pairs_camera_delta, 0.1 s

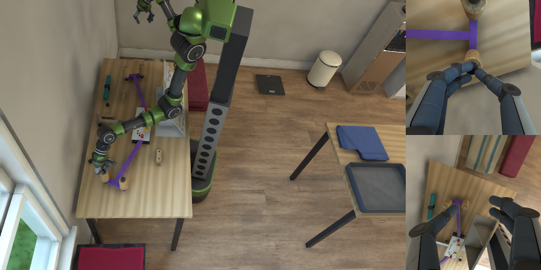R -375 -726 2000, -18 48 86, 88 -32 36, 53, tips 0 -36 145, 12 35 147, -12 35 146. L -516 178 1627, -14 57 81, -40 71 -58, 5, tips 0 12 146, 12 -10 147, -12 -11 147. Base. Camera 2446, 15 -57 -81

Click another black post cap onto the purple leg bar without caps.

R: position x=-1 y=+1 z=-1 grip=+1 thumb thumb_x=+0 thumb_y=+1 thumb_z=+0 index index_x=+0 index_y=+0 index_z=+0 middle middle_x=+0 middle_y=+1 middle_z=+0 | L: position x=-1 y=+1 z=+0 grip=+9 thumb thumb_x=+0 thumb_y=+7 thumb_z=+0 index index_x=+0 index_y=-7 index_z=+0 middle middle_x=+0 middle_y=-7 middle_z=+0 | base forward=+0 left=+0 turn_left=+0.0
